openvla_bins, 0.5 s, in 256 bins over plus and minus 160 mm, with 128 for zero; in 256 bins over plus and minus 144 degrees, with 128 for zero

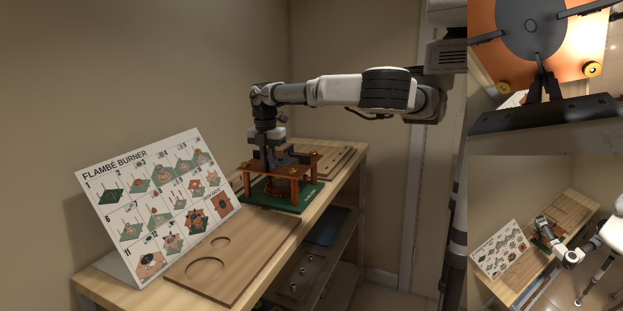R 110 31 982, 10 94 31, 83 10 -55, 14. Base. Camera 482, -10 -95 -31

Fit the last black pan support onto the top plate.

127 110 121 128 128 128 135 128 128 128
